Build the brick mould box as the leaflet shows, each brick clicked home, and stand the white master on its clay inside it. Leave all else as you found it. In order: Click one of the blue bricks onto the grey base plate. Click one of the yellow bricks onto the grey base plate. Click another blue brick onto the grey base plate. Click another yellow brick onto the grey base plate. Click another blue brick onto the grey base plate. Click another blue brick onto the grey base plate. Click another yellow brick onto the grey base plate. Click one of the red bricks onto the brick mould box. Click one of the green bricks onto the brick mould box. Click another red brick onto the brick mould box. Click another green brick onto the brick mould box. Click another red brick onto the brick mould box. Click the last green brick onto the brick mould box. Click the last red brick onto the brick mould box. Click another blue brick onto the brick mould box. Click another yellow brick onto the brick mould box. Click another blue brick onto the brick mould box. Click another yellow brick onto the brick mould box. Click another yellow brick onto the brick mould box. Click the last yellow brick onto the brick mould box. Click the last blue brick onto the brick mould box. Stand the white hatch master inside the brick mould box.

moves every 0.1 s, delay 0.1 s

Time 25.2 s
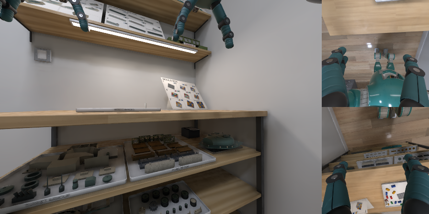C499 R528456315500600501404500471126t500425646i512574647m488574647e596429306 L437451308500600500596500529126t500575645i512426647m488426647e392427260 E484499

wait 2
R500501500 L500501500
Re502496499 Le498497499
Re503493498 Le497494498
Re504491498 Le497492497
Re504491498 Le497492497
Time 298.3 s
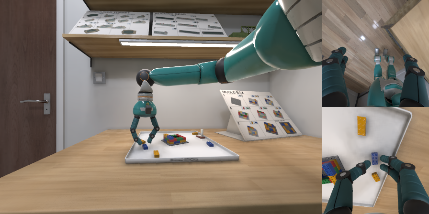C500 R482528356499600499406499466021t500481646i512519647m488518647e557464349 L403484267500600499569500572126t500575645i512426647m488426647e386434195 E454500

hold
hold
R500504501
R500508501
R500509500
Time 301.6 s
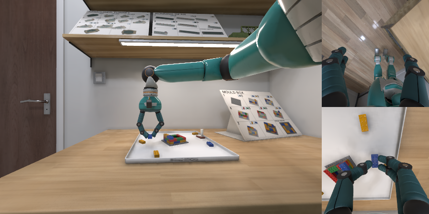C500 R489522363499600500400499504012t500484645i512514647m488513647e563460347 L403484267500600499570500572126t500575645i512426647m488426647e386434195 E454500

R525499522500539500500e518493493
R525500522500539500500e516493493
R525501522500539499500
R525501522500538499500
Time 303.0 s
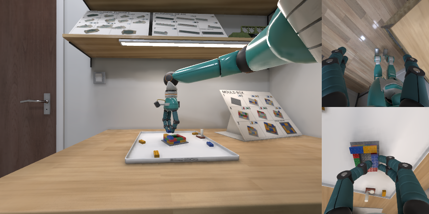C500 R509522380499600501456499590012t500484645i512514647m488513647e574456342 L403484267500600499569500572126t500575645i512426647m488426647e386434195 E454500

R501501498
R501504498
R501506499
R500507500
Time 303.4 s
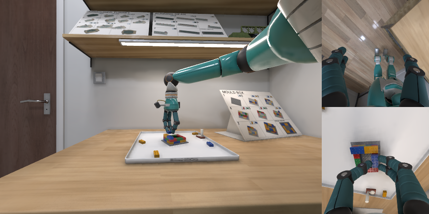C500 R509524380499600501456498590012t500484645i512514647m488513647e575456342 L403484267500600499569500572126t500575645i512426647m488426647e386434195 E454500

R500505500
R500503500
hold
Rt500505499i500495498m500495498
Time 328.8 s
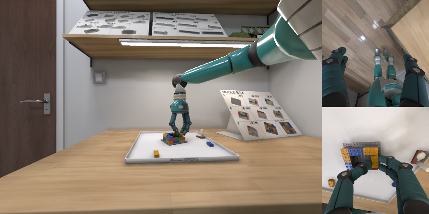C500 R520526378501600501589499545012t500484645i512514646m488514646e581453338 L403484267500600499569500572126t500575645i512426647m488426647e386434195 E454500

R500498500t500503499
Ri500497499
R499500500
R499502500
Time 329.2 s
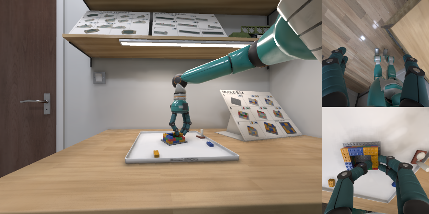C500 R520525378501600501589499545013t500484645i512514646m488514646e581453338 L403484267500600499569500572126t500575645i512426647m488426647e386434195 E454500

R500503500i500498499
R500501500
R500498500
R499499500m500498500
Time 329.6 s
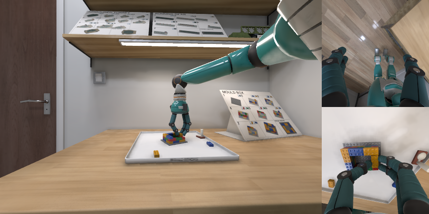C500 R520526378501600501589499545013t500484645i512514646m488513646e581453338 L403484267500600500569500572126t500575645i512426647m488426647e386434195 E454500

R498500499
hold
hold
hold
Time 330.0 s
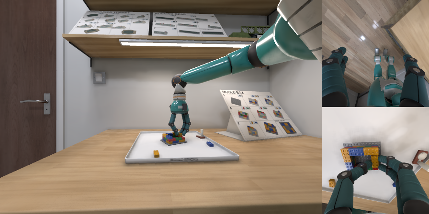C500 R519526378501600501589499545013t500484645i512514646m488514647e581453338 L403484267500600499569500572126t500575645i512426647m488426647e386434195 E454500

Rt500502500i500499500m500498500
Rt500500501i500499500m500500499
Rt500498500i500502500m500502500
Rt500497500i500503500m500503500
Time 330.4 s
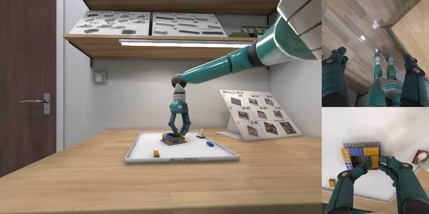C500 R519526378501600501589499545014t500483646i512515647m488515647e581453338 L403484267500600499569500572126t500575645i512426647m488426647e386434195 E454500

Rt500497499i500503500m500503500
Rm500504500
hold
Ri500501500m500501500
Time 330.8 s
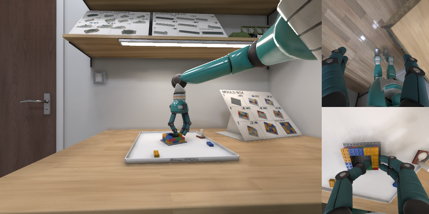C500 R519526378501600501589499545021t500480645i512517647m488518647e581453338 L403484267500600499569500572126t500575645i512426647m488426647e386434195 E454500

R500497500500500499500
R499491500501499499500
R498489499502495497500
R496492497504490495500
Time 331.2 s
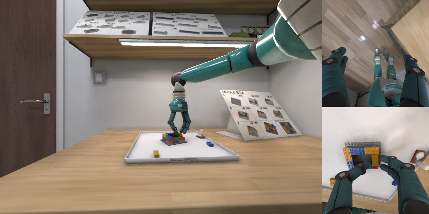C500 R519523378503600502588496548021t500480645i512518647m488518647e581453338 L403484267500600499569500572126t500575645i512426647m488426647e386434195 E454500

R496496497504490495500
hold
hold
hold
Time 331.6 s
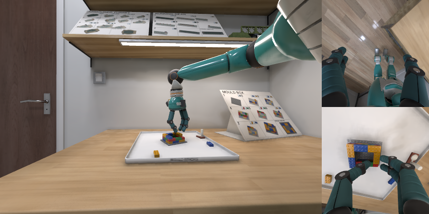C500 R518522377507600506583491555021t500480645i512518647m488518647e580453339 L403484267500600499569500572126t500575645i512426647m488426647e386434195 E454500

R496502497503489494500i500499500m500499500
R493503495507481490500t500506498i500495498m500494498
R495503496507486494500t500503500i500497500m500496500
R499504499505495500500t500505499i500496499m500495499
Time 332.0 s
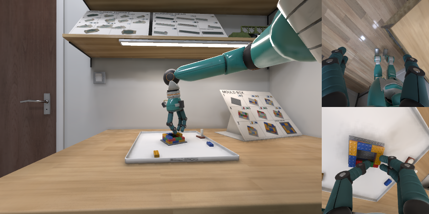C500 R516523376514598515570479568014t500484644i512515646m488515646e577454340 L403484267500600499569500572126t500575645i512426647m488426647e386434195 E454500

R502512500505500505500t500511496i500491497m500491497
R502519499506500507500t500501500i500499500m500498500
R501518499502500503500t500505498i500496499m500495499
R499518499495500496500t500507497i500494498m500492499
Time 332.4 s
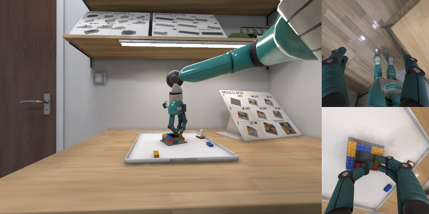C500 R517525377508597524571478567006t500489643i512511644m488512643e581453338 L403484267500600500569500572126t500575645i512426647m488426647e386434195 E454500

R499518500487500490500t500507497i500495499m500493500
R498515499484500488500t500504499i500496500m500494501
R497500496490500494500t500499501i500498501m500496501
R498485495498499503500t500489505i500506505m500506504
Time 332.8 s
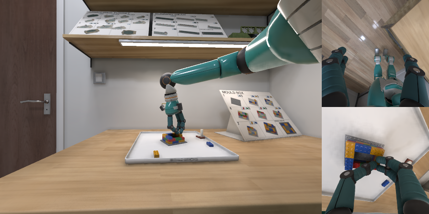C500 R516525377521597509568478570000t500495641i512509643m488507644e573457343 L403484267500600499569500572126t500575645i512426647m488426647e386434195 E454500

R506481500497500512500i500507504m500508503
R512485502493501517500i500506503
R510494503494501512500i500502501
hold
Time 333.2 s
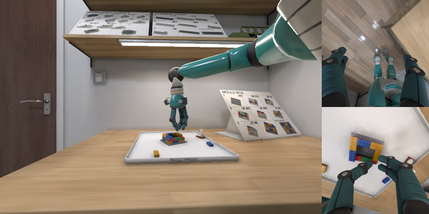C500 R519519377503600504571495570013t500485645i512515647m488514647e582452337 L403483267500600500569500572126t500575645i512426647m488426647e386434195 E454500

hold
hold
R499500499500497500500t500496500i500504500m500504500
R498500497500493500500
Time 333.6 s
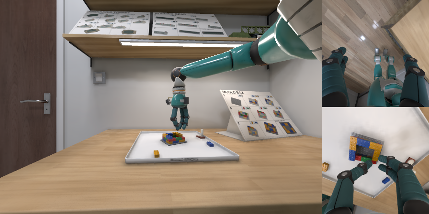C500 R519519377503600503570496571015t500484645i512515647m488515647e582452337 L403484267500600500569500572126t500575645i512426647m488426647e386434195 E454500

R495501491500485500500
R492503486500475500500
R489504483499467500500
R487504481499463500500
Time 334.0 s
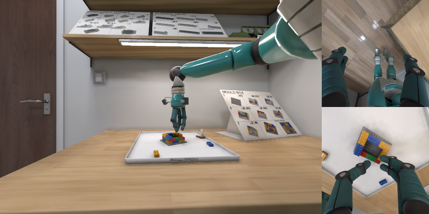C500 R516520371502600504541496591021t500481645i512519647m488518647e582452337 L403484267500600499569500572126t500575645i512426647m488426647e386434195 E454500

R487505480499462501500
R487505479499461501500
R487505479499461500500
R487505480499461500500
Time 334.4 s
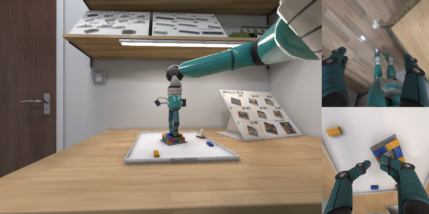C500 R510522362499600503484497599021t500481645i512519647m488518647e581452338 L403484267500600499569500572126t500575645i512426647m488426647e386434195 E454500

R487505480499461500500
R487504480500461500500
R487504480500461500500e491502505
R487505480499461500500e491500505
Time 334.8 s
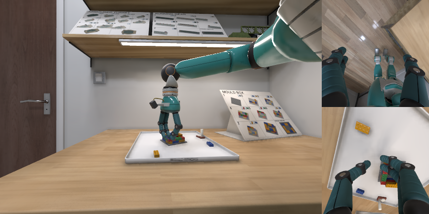C500 R504524354498600502431497573021t500481645i512519647m488518647e578454340 L403484267500600499569500572126t500575645i512426647m488426647e386434195 E454500

R487505480499461500500e490503506
R487505480499462500500
R487505480500462500500
R488505481500462500500
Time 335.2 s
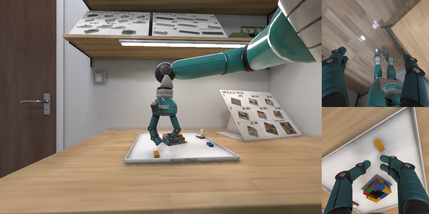C500 R498526345498600501403498522021t500481645i512519647m488518647e574456343 L403484267500600499569500572126t500575645i512426647m488426647e386434195 E454500

R489504484500468499500
R491503487500475499500
R495502493500485500500
R498501497500494500500
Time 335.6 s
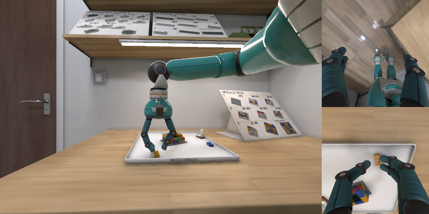C500 R494528339499600500401499484021t500481645i512519647m488518647e569459345 L403484267500600499569500572126t500575645i512426647m488426647e386434195 E454500

hold
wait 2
R499501501
R498502501
R498503501
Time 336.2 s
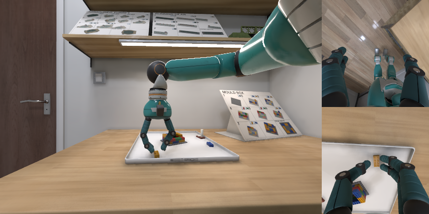C500 R494528339499600500401499483021t500481645i512519647m488518647e569459345 L403484267500600499570500572126t500575645i512426647m488426647e386434195 E454500

R498504502
R498507501
R499510500
R500509500
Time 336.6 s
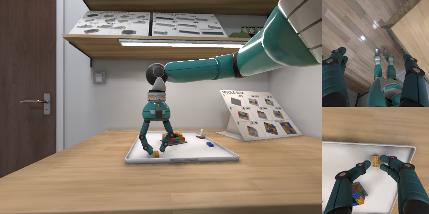C500 R493530339499600500401499483021t500481645i512519647m488518647e568461346 L403484267500600499569500572126t500575645i512426647m488426647e386434195 E454500

R500507500
hold
hold
R500503500499499500500
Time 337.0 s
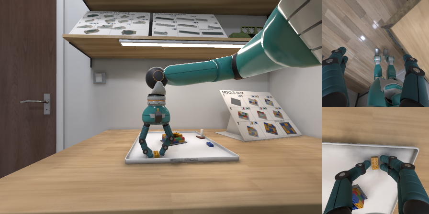C500 R493532340499600500401499483021t500480645i512518647m488518647e567461346 L403484267500600500569500572126t500575645i512426647m488426647e386434195 E454500

hold
hold
R500502500t500503501i500496500m500496500
R500501500t500504500i500495500m500495500
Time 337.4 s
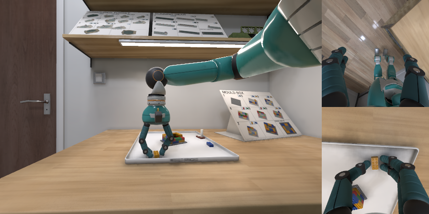C500 R493532340499600500402499483020t500481645i512518647m488518647e567461346 L403484267500600500569500572126t500575645i512426647m488426647e386434195 E454500

Ri500495500
R500501500t500505500i500495500m500495500
Rt500501500i500495500m500495500
Ri500499500m500499500
Rt500504498i500497498m500497498
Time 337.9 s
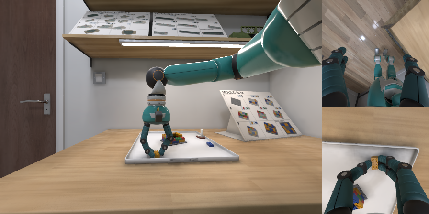C500 R493532340499600500402499483013t500483646i512513647m488513647e568461346 L403484267500600500569500572126t500575645i512426647m488426647e386434195 E454500

Rt500507497i500496498m500496498
hold
Rt500507498i500495499
Ri500495498
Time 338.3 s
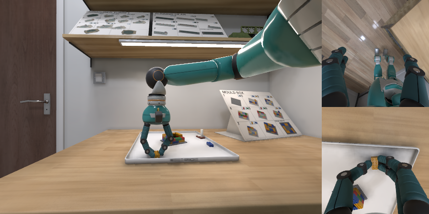C500 R493532340499600500402499483012t500484645i512513647m488513646e568461346 L403484267500600499569500572126t500575645i512426647m488426647e386434195 E454500

hold
Rm500495498
R500498500
R500495500
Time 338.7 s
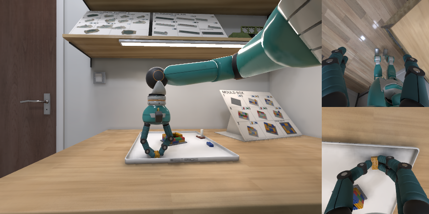C500 R493532340499600500402499483012t500484645i512513646m488513646e568461346 L403484267500600499569500572126t500575645i512426647m488426647e386434195 E454500

R500487501500498500500
R502481503500495500500
R505481507500487500500
R508485512500478500500
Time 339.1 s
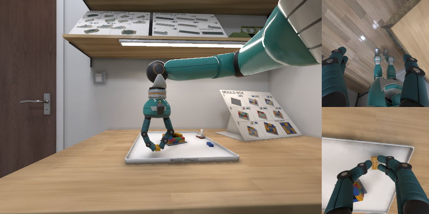C500 R494525341499600500404499473012t500484645i512513646m488513646e570458345 L403484267500600500569500572126t500575645i512426647m488426647e386434195 E454500

R511491517500471500500
R513497519500466500500
R513499520500464500500
R514500521500463500500
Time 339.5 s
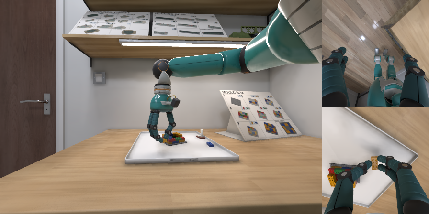C500 R500522349499600499427499431012t500484645i512513646m488513646e574456342 L403484267500600500569500572126t500575645i512426647m488426647e386434195 E454500

R514500521500463500500
R514500520500462500500
R513500520501463500500
R514501520501463500500
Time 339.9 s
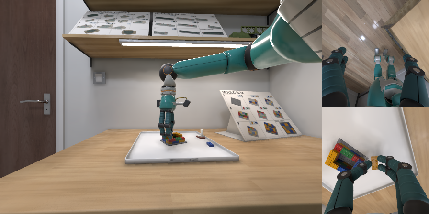C500 R506522358500600499475499403012t500484645i512513646m488513646e578455340 L403484267500600500569500572126t500575645i512426647m488426647e386434195 E454500

R514500521500463500500
R513500520500464500500
R511500518500467500500
R510500514500472500500
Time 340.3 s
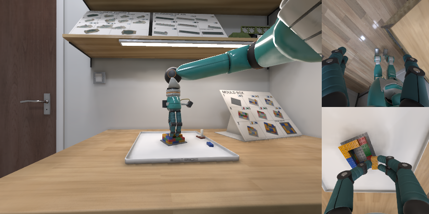C500 R511523366500600499527499404012t500484645i512513646m488513646e580454339 L403484267500600500569500572126t500575645i512426647m488426647e386434195 E454500

R507501509500482500500
R503500505501491500500
hold
R500500500500499500500
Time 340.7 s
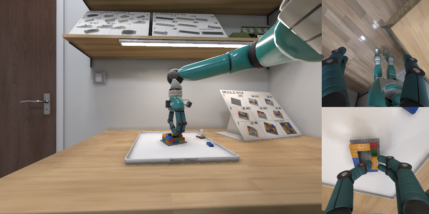C500 R513523369501600499544499410012t500484645i512513646m488513646e580454338 L403484267500600499569500572126t500575645i512426647m488426647e386434195 E454500

hold
hold
R499501499
R498502499
R499504499
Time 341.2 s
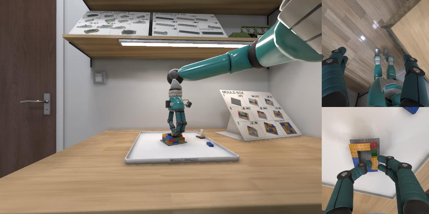C500 R513523369501600499544499410012t500484645i512513646m488513646e580454339 L403484267500600499569500572126t500575645i512426647m488426647e386434195 E454500

R500506500
R500506500
R500505500
R500503500
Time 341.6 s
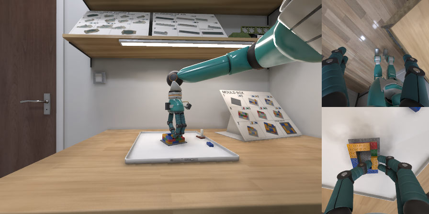C500 R513525369501600499544499410012t500484645i512513646m488513646e580454339 L403484267500600499569500572126t500575645i512426647m488426647e386434195 E454500

hold
hold
Ri500496499m500496499
R499500500t500506498i500497499m500497499
R499502500t500505498
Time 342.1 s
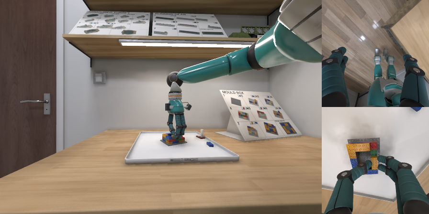C500 R513526369501600499544499410012t500484645i512513647m488513647e580455339 L403484267500600499569500572126t500575645i512426647m488426647e386434195 E454500

R499503500i500497499m500497499
R500501500
R500499500t500504499i500497499m500497499
hold
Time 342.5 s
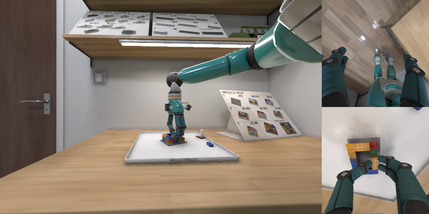C500 R513526369501600499544499410012t500484645i512513647m488513647e580455339 L403484267500600499569500572126t500575645i512426647m488426647e386434195 E454500

R500499501
R500501501
R500503500i500498499m500498499
R500501500
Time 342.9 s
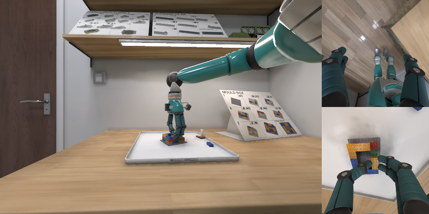C500 R513526369501600499544499410012t500484645i512513647m488513647e580455339 L403484267500600499569500572126t500575645i512426647m488426647e386434195 E454500

R500499500
R499499501
R499499502
hold
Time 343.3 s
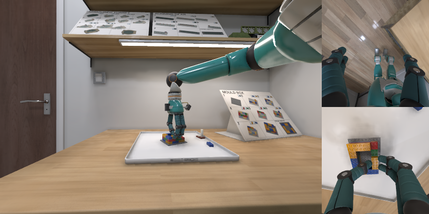C500 R512526369501600499544499410013t500484645i512514647m488514647e579455339 L403484267500600499569500572126t500575645i512426647m488426647e386434195 E454500

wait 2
Rt500502500i500498500m500498500
Rt500499500i500499500m500499500
Rt500498500i500502500m500502500
Rt500497500i500503500m500503500
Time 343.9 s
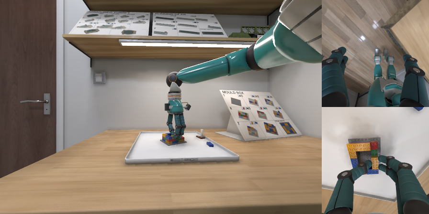C500 R512526370501600499544499410014t500483646i512514647m488514647e579455339 L403484267500600499569500572126t500575645i512426647m488426647e386434195 E454500

Rt500497500i500504500m500504500
Rt500498500
hold
hold
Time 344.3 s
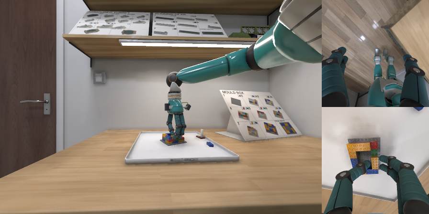C500 R512526370501600499544499410021t500480646i512518647m488518647e579455339 L403484267500600499569500572126t500575645i512426647m488426647e386434195 E454500

R500497500
R500492501499501500500
R499490503497505499500
R498492505494510498500
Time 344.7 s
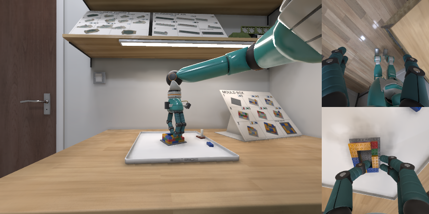C500 R512523370501600497541497409021t500480646i512518647m488518647e579455340 L403484267500600500569500572126t500575645i512426647m488426647e386434195 E454500

R498496504494510498500
hold
R500500500499501500500
hold
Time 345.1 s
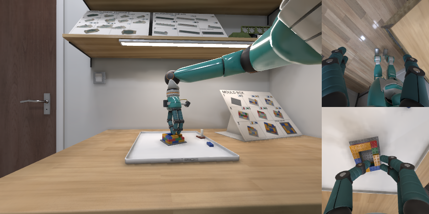C500 R512522371502600491533491406021t500480646i512518647m488518647e577456341 L403484267500600499569500572126t500575645i512426647m488426647e386434195 E454500

hold
R499502505494511498500t500503499i500497499m500498499
R498503509488521496500t500509497i500493498m500493498
R498503507491515499500t500503499i500497499m500497499
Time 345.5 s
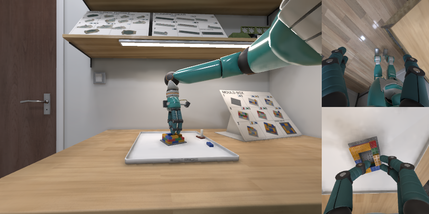C500 R511522373503598482518482403016t500483645i512516646m488516646e573459343 L403484267500600500569500572126t500575645i512426647m488426647e386434195 E454500

R500504502497505503500t500508497i500494498m500494498
R502511499499501507500t500499500i500500501m500500501
R502518499499500509500t500505499i500496499m500496499
R501518499500500503500t500498501i500502501m500502501
